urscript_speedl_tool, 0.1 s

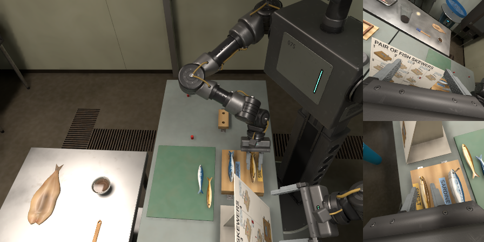R 203 1068 623, -5 84 -54, -100 0 10, 34. L 187 749 290, -75 64 14, -3 -25 97, 110. Base. Camera 1164, -6 77 64, 100 8 0

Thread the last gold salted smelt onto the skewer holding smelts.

speedl(in_tool([0.139, 0.095, 0.023, 0.00, 0.00, 0.00]), a=5) # right
rq_move(186) # right
speedl(in_tool([0.000, 0.000, 0.000, 0.00, 0.00, 0.00]), a=5) # left
rq_move(0) # left
set_base([0.000, 0.000, 0.00])
